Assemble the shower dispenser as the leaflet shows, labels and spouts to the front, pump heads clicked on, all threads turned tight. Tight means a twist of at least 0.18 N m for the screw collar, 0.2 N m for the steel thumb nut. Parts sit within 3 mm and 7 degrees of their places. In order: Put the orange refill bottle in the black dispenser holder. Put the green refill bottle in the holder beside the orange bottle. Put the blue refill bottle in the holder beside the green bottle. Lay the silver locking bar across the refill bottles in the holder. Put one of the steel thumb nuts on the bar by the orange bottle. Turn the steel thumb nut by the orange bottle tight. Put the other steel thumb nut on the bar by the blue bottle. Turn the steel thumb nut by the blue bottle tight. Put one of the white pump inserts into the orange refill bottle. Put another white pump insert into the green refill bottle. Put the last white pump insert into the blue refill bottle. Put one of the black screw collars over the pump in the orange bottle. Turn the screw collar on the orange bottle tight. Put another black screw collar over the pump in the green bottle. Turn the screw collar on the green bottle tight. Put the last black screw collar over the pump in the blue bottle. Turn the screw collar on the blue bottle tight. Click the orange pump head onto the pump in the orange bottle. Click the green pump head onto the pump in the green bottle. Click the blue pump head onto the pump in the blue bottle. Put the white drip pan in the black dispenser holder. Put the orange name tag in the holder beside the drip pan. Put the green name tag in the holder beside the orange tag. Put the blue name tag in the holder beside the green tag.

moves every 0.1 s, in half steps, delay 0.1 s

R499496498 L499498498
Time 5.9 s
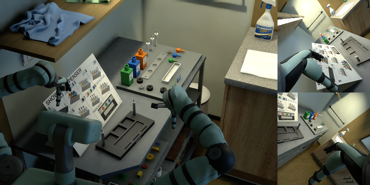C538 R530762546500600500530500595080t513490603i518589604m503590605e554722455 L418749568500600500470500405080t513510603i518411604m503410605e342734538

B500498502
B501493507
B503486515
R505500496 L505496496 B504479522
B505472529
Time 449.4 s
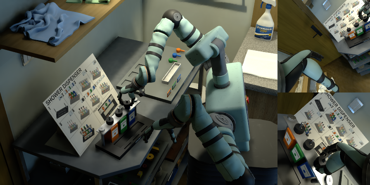C538 R479797613500600500409501541028t512520604i520560605m505562605e533715663 L513753507500600500599500485080t513510603i518411604m503410605e575756464

R504496502503530500500i500502500m500502500
R503498503502478499500t500498500i500503500m500502500
R503498503500430500500t501498500i500503500m500503500
R504498505500408500500i500501500m500501500
R504498502499404498500t500499500e494542612
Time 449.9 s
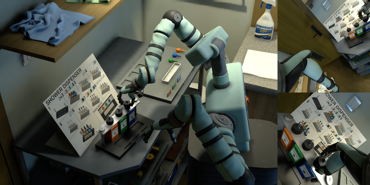C538 R479797614500600501402500520034t513517604i520563605m505565605e532716667 L513753507500600500599500485080t513510603i518411604m503410605e575756464

R503498500499402498500i500499500m500499500
R503498500497402500500t500502500i500498500m500498500
R503498503497404500500t500503500i500496500m500495500
R501496504498408501500t500502500i500499500m500499500
R500496503498432501500t501511498i500495499m500495499
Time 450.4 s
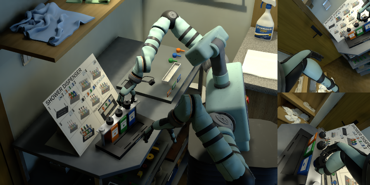C538 R479797614500600501423501436030t513518604i520560605m505561605e531732690 L513753507500600500599500485080t513510603i518411604m503410605e576756464

R501496502497468500500t501519495i499492498m500492497
R501496502497522500500t501521494i499491498m500491497
R502498499500568500500t500519495
R502496499500590500500t499516496i499493499
R500496500498596501500t499514496i499494499m500493498e504434417
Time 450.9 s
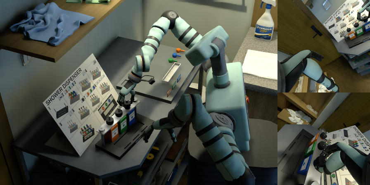C538 R479797614501600500408501460026t514521604i520558605m505560605e532726685 L513752507500600500599500485080t513510603i518411604m503410605e576756464

R501496502500596503500t500511497i499496499m500495499
R501496502501596502500t501508498i499497499m500497499
R501496502501598502500t500503500i500499500m500498500
R503496503503594500500t501500500i501500500m500500499e498480393
R504496502503566500500t500499500i500501500m500501500
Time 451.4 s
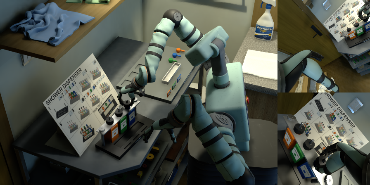C538 R478797614500600500412500548028t513519605i521559605m505561605e533713657 L513753507500600500599500485080t513510603i518411604m503410605e576756464

R504498502501530502500t500499500i500502500m500502500e495504468
R503498503500478500500t500498500i499503500m500502500
R503498503499430498500t500498500m500503500
R503498503500408500500m500501500
R504498502500404500500m500499500
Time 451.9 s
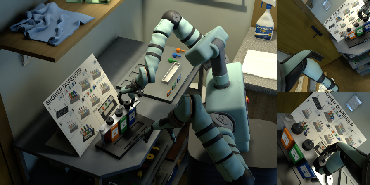C538 R479797614500600501402500520034t513517604i520562605m505564605e531717668 L513753507500600500599500485080t513510603i518411604m503410605e575756464

R504498502499402498500
R504498502497402500500t500502500i500499500
R501496502497404500500i500500501
R500496503498406501500t501512498i500495500m500495499
R501496502497432503500t500502500i500497500m500496500
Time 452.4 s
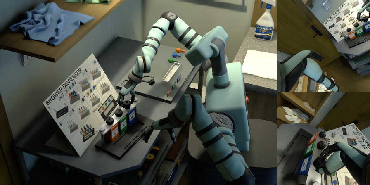C538 R479797614501600501418502442032t513518604i520562606m505563605e531730688 L513753507500600500599500485080t513510603i518411604m503410605e576756464

R500496503496468501500t499508498i500496499
R500498500499522498500t499514496i499495498m500495498
R502498499500570500500t499516496m500494498e507440455
R500496500501590502500i499495499
R500496500501594502500t500513497
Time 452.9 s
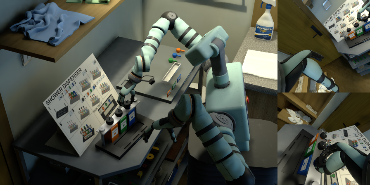C538 R479797614501600501408501461026t514521604i520559605m506561605e531727685 L513752507500600500599500485080t513510603i518411604m503410605e576756464

R501496502498596501500
R501496502498598501500t501510498i500496500m500495499
R501496502501598502500t500504500i500499500m500498500e505454380
R503496503501592502500t500499500i500501500m500501500
R504496502501566502500m500501500
